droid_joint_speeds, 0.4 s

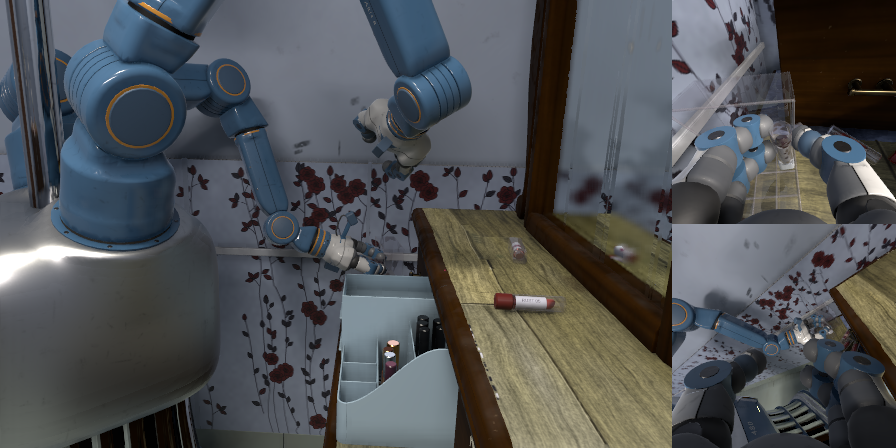R joints 4 21 -37 124 70 69 -16, 415 -228 374, 46 79 -40, 45 -60 -66, 33, tips 0 -28 116, 15 27 117, -16 27 117. L joints 2 82 3 92 -29 -51 70, 593 -44 92, 75 -54 -38, -59 -81 -2, 13, tips 0 17 116, 15 -19 117, -15 -19 117. Torso joints 52. Camera -226 -842 473, 64 73 -25, 75 -66 2

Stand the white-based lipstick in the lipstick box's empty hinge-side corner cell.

[0.00, 0.00, 0.00, 0.00, 0.00, 0.00, 0.00, 0.72, 0.000, 0.000, 0.000, 0.000, 0.000, 0.000, 0.000, 0.000, 0.000, -0.02, 0.08, -0.03, -0.10, 0.04, 0.09, -0.03, 1.00, 0.000, 0.000, 0.000, 0.000, 0.000, 0.000, 0.000, 0.000, 0.000, 0.000]
